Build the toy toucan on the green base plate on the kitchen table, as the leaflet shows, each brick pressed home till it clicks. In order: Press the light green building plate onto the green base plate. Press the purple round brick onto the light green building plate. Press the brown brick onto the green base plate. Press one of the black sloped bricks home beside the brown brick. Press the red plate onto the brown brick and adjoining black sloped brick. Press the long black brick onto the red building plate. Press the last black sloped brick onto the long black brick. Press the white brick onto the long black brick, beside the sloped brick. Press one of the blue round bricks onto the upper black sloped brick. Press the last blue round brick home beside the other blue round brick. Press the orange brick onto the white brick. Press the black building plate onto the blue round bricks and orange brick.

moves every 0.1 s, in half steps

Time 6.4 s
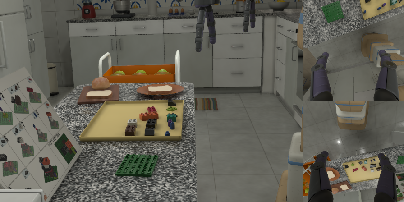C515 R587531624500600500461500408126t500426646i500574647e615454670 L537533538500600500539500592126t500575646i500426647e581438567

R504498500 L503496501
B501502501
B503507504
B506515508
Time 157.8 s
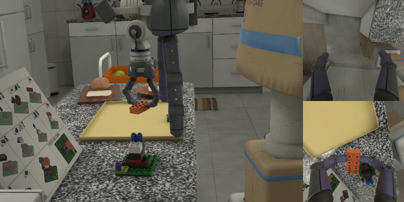C515 R492584562500600501585501447026t500478629i500520630e514489606 L504533385500600500496500600126t500575646i500426647e531438430

R489486388498468501500
R490486390498468501500
R488488391500468500500
R488490397500472500500
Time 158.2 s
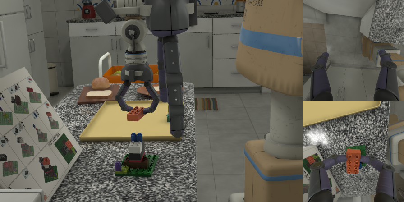C515 R489582539500600501595500468026t500478629i500520630e504488587 L504533385500600500496500600126t500575646i500426647e531438430

R490490401498476501500
R491494411498480501500e485494416
R493500428500484500500
R495512444500488500500
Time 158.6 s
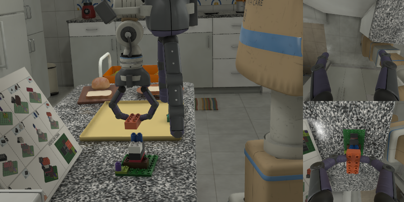C515 R487581523500600501598500480026t500478629i500520630e501487569 L504533385500600500496500600126t500575646i500426647e531438430

R497528460498492501500
R498536477
R498536490
R501530497
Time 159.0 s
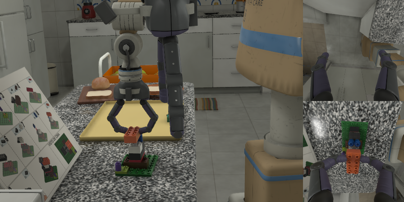C515 R486589517500600500599500483026t500478629i500520630e501493562 L504533385500600500496500600126t500575646i500426647e531438430

R502520499
R503510501
hold
R503500503
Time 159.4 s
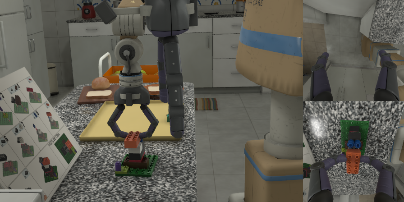C515 R486592517500600500599500483026t500478629i500520630e501495561 L504533385500600500496500600126t500575646i500426647e531438430

hold
hold
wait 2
R504498505
hold
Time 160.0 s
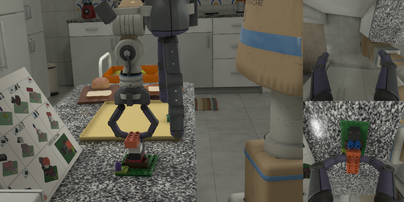C515 R486592517500600500599500483026t500478629i500520630e501495561 L504533385500600500496500600126t500575646i500426647e531438430

hold
hold
R501498504
R502500506
R505504507
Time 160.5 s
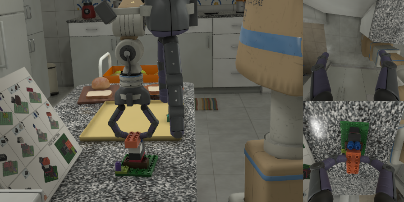C515 R486592518500600500599500483026t500478629i500520630e501495562 L504533385500600500496500600126t500575646i500426647e531438430

R504504505
R503504503
R501504502
R503506501
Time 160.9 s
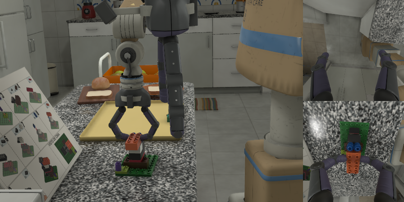C515 R487594518500600500599500483026t500478629i500520630e501496562 L504533385500600500496500600126t500575646i500426647e531438430

R503508501
R503510501
R503514501
R503514501
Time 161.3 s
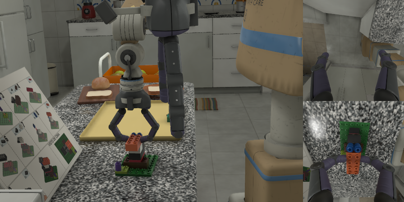C515 R487595518500600500599500483026t500478629i500521629e501497562 L504533385500600500496500600126t500575646i500426647e531438430

R503512501
R503512501
R503514501
hold
R503498501
hold
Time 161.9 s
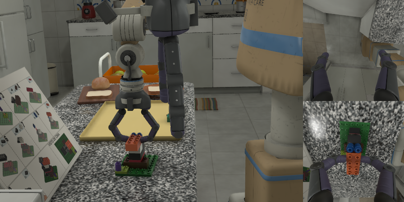C515 R486595518500600500599500483026t500478628i500521629e501497562 L504533385500600500496500600126t500575646i500426647e531438430

hold
R503500501
hold
hold
R503500501t500510496i500483492
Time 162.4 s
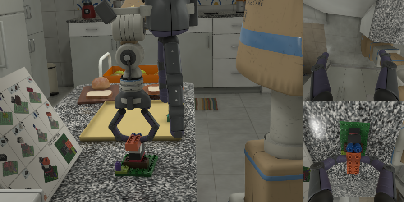C515 R486595518500600500599500483026t500478629i500521630e501497562 L504533385500600500496500600126t500575646i500426647e531438430

R503498501t500503499i500494498
Rt500499500i500501500
R503498501t500497500i500503500
Rt500495500i500505500
R503496501t500493501i500507501
R503488501t500495501i500505501
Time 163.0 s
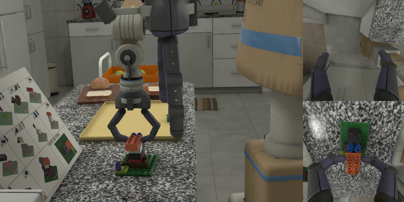C515 R486595518500600500599500483037t500473629i500526630e501497562 L504533385500600500496500600126t500575646i500426647e531438430

R503476503t500498501
R505458509500498500500
R507444519
R511446534500496500500
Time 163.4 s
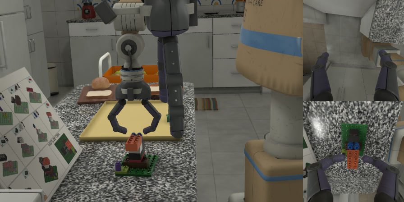C515 R487589519500600500599500484041t500471630i500529631e501492565 L504533385500600500496500600126t500575646i500426647e531438430

R516460552500494500500
R520480569500492500500
R524496583500492500500
R529506598501488497500
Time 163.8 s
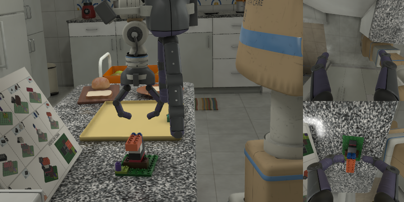C515 R490583533499600500599501489041t500471630i500529631e502488579 L504533385500600500496500600126t500575646i500426647e531438430

R532510605501486497500
R532512610502486499500e534498594
R531512608500486500500e543498595
R532512605500484500500e551500592
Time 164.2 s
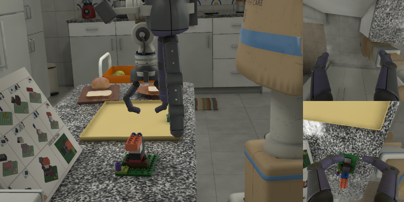C515 R496585555500600500600500499041t500471630i500529631e510488599 L504533385500600500496500600126t500575646i500426647e531438430

R533514607500484500500
R531514608502486499500
R531514608502486499500
R531514608502484499500
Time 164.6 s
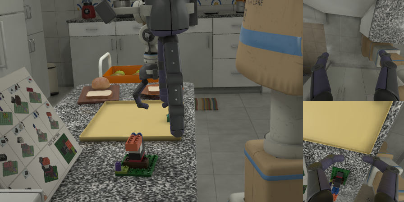C515 R503589578500600500599500510041t500471630i500529631e524490618 L504533385500600500496500600126t500575646i500426647e531438430

R532514605500484500500
R532514605500484500500
R530512604503484501500
R530514606503486501500e581518537
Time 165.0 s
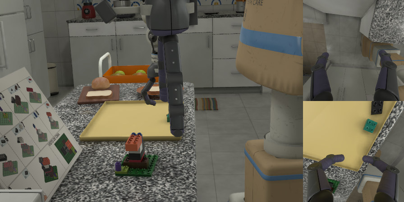C515 R509592600500600499598500521041t500471630i500529631e542492630 L504533385500600500496500600126t500575646i500426647e531438430

R529516602500486500500e573518528
R529518598500488500500e561516519
R526518589503490501500
R524520574503492501500
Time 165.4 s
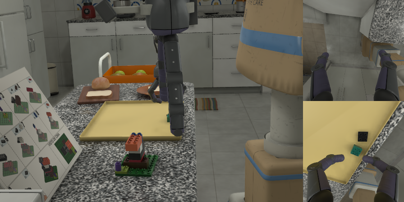C515 R513596619500600499596500528041t500471630i500529631e556495635 L504532385500600500496500600126t500575646i500426647e531438430

R519522559
R515528544
R509530529502498499500
R505524513
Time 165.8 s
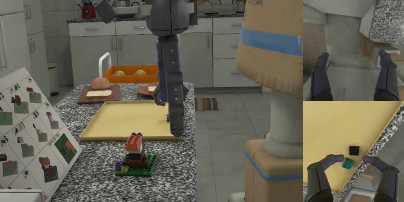C515 R517602631500600500595500532041t500471630i500529631e557496636 L504533385500600500496500600126t500575646i500426647e531438430

R504518505
R504508500501500502500
hold
hold
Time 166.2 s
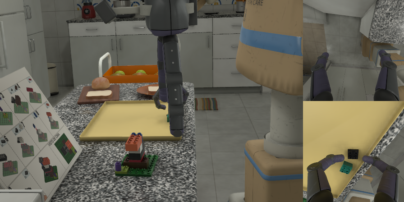C515 R517605632500600500595500532041t500471630i500529631e557497636 L504533385500600500496500600126t500575646i500426647e531438430

hold
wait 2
R500496496
R500496494
hold
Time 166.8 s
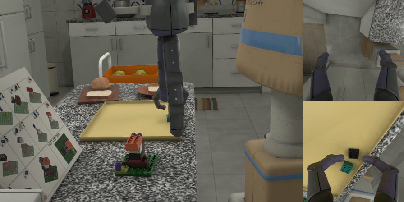C515 R517605631500600500595500532041t500471630i500529631e557497635 L504533385500600500496500600126t500575646i500426647e531438430

hold
hold
R502506499t500503499i500498499
R502514499t500508498i500490497
R501520497t500504499i500496499
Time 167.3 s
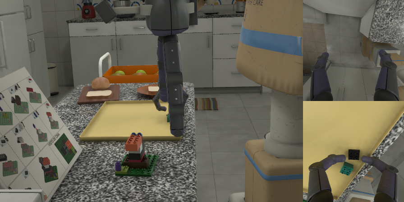C515 R517608631500600500595500532031t500476629i500524629e555498635 L504533385500600500496500600126t500575646i500426647e531438430

R501520497t500507498i500490496
R502516499t500498502i500502502
R504508499t500497502
R504502499
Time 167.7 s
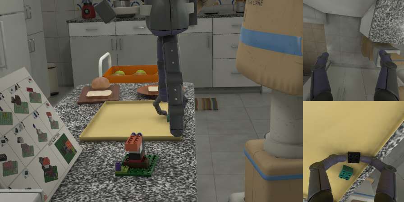C515 R517611631500600500595500532032t500475630i500523630e553499634 L504533385500600500496500600126t500575646i500426647e531438430

hold
hold
Rt500507500i500495500
hold
hold
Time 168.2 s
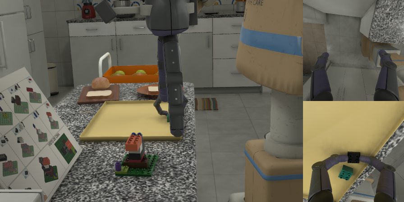C515 R517611631500600500595500532024t500480630i500521630e553499634 L504533385500600500496500600126t500575646i500426647e531438430

Ri500495500
Rt500501500i500495500
Rt500502499i500495500
Rt500499499i500498499
Rt500501498i500495497
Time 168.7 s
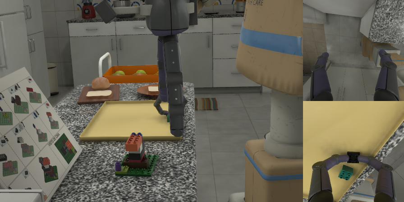C515 R517611631500600500595500532020t500481630i500517631e553499634 L504533385500600500496500600126t500575646i500426647e531438430

hold
Rt500504499i500495498
Rt500505499i500494498
Rt500504499i500495499
Rt500503499i500496499
Ri500495498
Rt500504498i500494497
R502496499t500505498i500493497
R502490499i500492496
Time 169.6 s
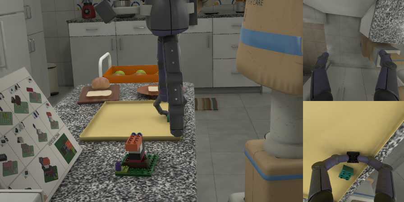C515 R517611631500600500595500532019t500481630i500517630e553499634 L504533385500600500496500600126t500575646i500426647e531438430

R501480497t500503499i500495498
R503462497i500496498
R502446495
R498430488500502500500
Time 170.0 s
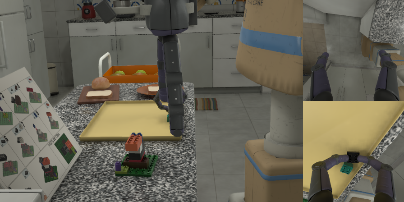C515 R517604631500600500595500532019t500481630i500517630e557497636 L504533385500600500496500600126t500575646i500426647e531438430

R495420476500504500500t500503498i500495498
R491426461500506500500t500504498i500494497
R487438445499510498500i500493497
R482458426499512498500t500505497i500492496
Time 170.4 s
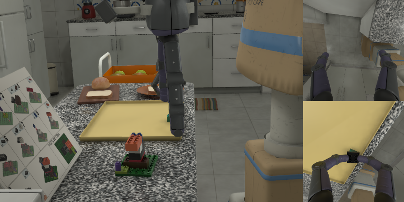C515 R515590624499600500596501528019t500481630i500517630e560494636 L504533385500600500496500600126t500575646i500426647e531438430

R476470411499512498500t500506497i500491496
R474480401499514498500i500490495
R471482393500516500500t500505497i500492496
R473484392500516500500t500506497i500491496
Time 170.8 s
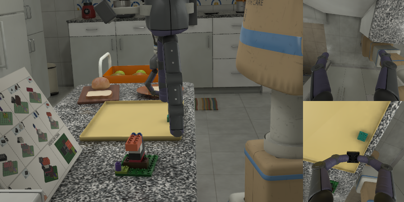C515 R509586604500600500598500518019t500481630i500517630e547493633 L504533385500600500496500600126t500575646i500426647e531438430

R473484392500514500500e408490456
R472486389497514499500
R470484389498516501500t500505497i500492496e406486435
R472484389498516501500t500503498i500495498e407482427
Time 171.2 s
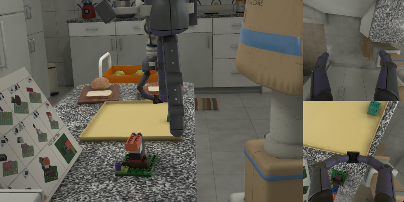C515 R504584584500600500600500509019t500481630i500517631e528492622 L504533385500600500496500600126t500575646i500426647e531438430

R472484389500516500500i500496498e412482416
R473486391500516500500e420476411
R471486393500516500500e431478405
R471484393498514501500e443486404
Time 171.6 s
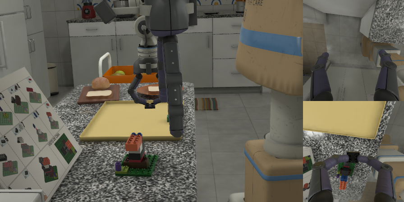C515 R497581559500600501600500496019t500481630i500517631e512487603 L504533385500600500496500600126t500575646i500426647e531438430

R473486392498514501500
R474488399498514501500e462492403
R476490404500512500500e468484407
R479494418500508500500e478490416
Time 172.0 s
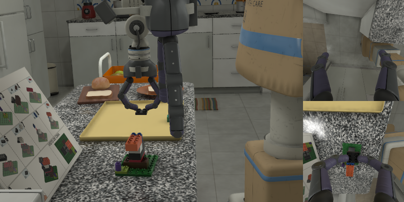C515 R491579537500600501599500487019t500481630i500517631e503485583 L504533385500600500496500600126t500575646i500426647e531438430

R483498429498506501500e486500430
R489510450498504501500i500495498
R492520462
R493528477
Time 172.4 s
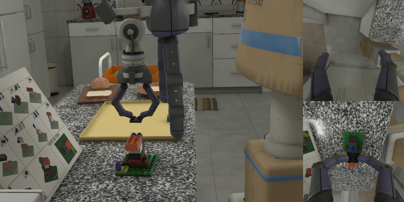C515 R488581525500600500599500484019t500481630i500517631e501486570 L504533385500600500496500600126t500575646i500426647e531438430

R498532488
R500526496
R503516501
hold
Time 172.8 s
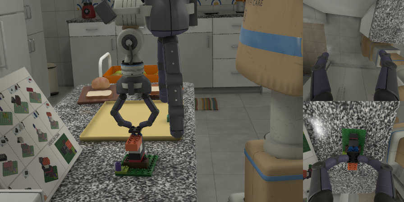C515 R487586523500600500599500484019t500481630i500517631e501490568 L504533385500600500496500600126t500575646i500426647e531438430

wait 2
R503498501
hold
R503498503
R504498505
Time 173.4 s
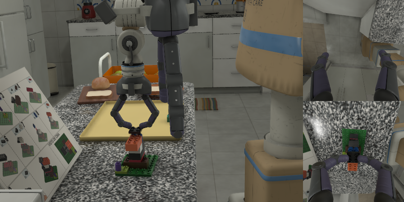C515 R487587523500600500599500484019t500481630i500517631e501490568 L504533385500600500496500600126t500575646i500426647e531438430

R503498503500502500500
hold
R503498501
hold
R503500503i500493496
R503502501t500504498
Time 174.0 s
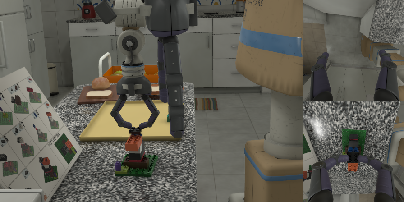C515 R488587524500600500599500483019t500481630i500517631e501491568 L504533385500600500496500600126t500575646i500426647e531438430

R503504501t500505498i500492496
R503506501
R503506501
R503506501
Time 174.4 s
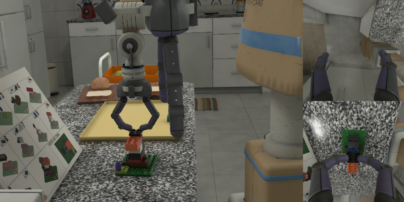C515 R488589524500600500599500483019t500481630i500517630e501492568 L504533385500600500496500600126t500575646i500426647e531438430

R503506501
R503508501t500506497i500491496
R503508503t500507497i500489495
R503510503t500508496i500488494
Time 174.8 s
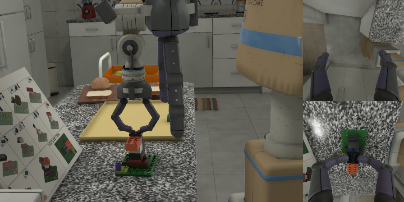C515 R488590524500600500599500483019t500481630i500517630e501492568 L504533385500600500496500600126t500575646i500426647e531438430

R503512503500502500500i500486493
R503512503t500509497i500485493
R503514503t500510497i500484493
R503512503
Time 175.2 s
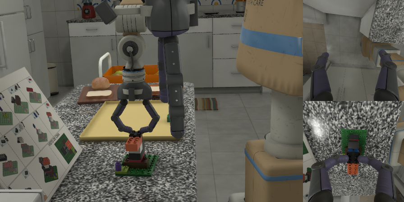C515 R488590523500600500598500482020t500481629i500517629e501493568 L504533385500600500496500600126t500575646i500426647e531438430

R503514503t500510496
R503498503
hold
hold
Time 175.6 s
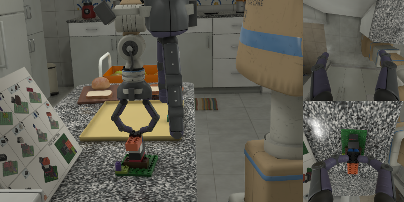C515 R488590524500600500598500482019t500481630i500517630e501493568 L504533385500600500496500600126t500575646i500426647e531438430

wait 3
Rt500506497i500491496
R503498503t500501500i500499500
Rt500498500i500502500
Rt500496500i500504500
Rt500490501i500511500
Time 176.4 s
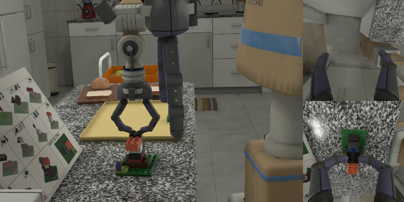C515 R488590524500600500598500482021t500480630i500518630e501493568 L504533385500600500496500600126t500575646i500426647e531438430

R503496501t500485501i500516500
R501488502t500489501i500513500
R501476504t500496500i500506500
R501462514t500501500i500501500
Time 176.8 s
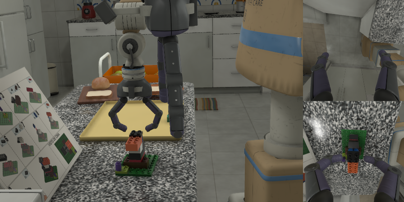C515 R488588524500600500598500482050t500466631i500532630e501492569 L504533385500600500496500600126t500575646i500426647e531438430

R503454529t500502499i500499500
R502460549
R502474566
R501488585
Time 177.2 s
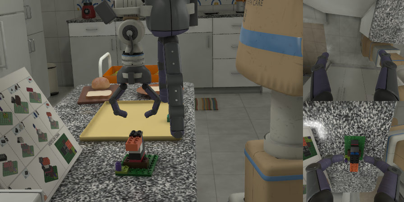C515 R488581531500600500598500482047t500468630i500532630e502486578 L504533385500600500496500600126t500575646i500426647e531438430

R501494603
R500498611
R502498615e538488586
R502498617e543488584
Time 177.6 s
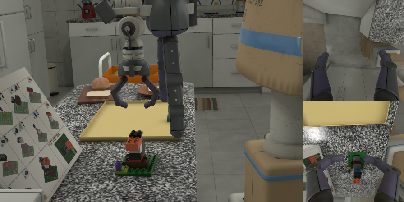C515 R487581555500600499598500482047t500468630i500532630e509485597 L504533385500600500496500600126t500575646i500426647e531438430

R502496615
R501498609
R501498603
R501498592
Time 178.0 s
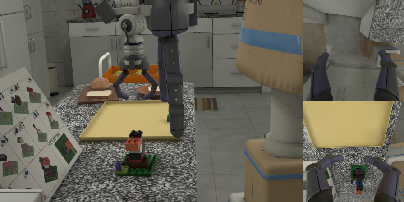C515 R487581578500600499598500482047t500468630i500532630e519484612 L504533385500600500496500600126t500575646i500426647e531437430

R500496577
R502498559
R502498544
R501496530
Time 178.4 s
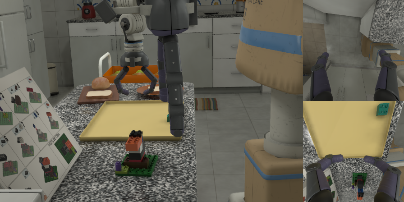C515 R487581590500600499598500482047t500468630i500532630e525485619 L504533385500600500496500600126t500575646i500426647e531437430

R501496519
hold
hold
hold
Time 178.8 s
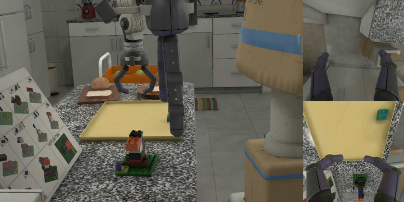C515 R486581594500600500598500482047t500468630i500532630e526485620 L504533385500600500496500600126t500575646i500426647e531437430

R504496499
hold
hold
hold
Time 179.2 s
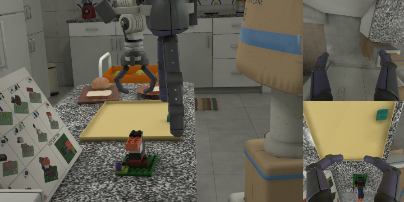C515 R487581594500600500598500482047t500468630i500532630e527485620 L504533385500600500496500600126t500575646i500426647e531437430

hold
hold
hold
hold
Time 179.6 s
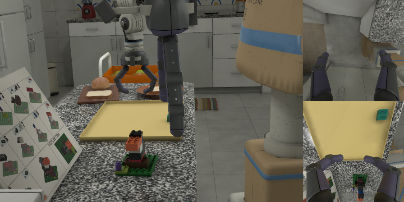C515 R487581594500600500598500482047t500468630i500532630e527485620 L504533385500600500496500600126t500575646i500426647e531437430

done
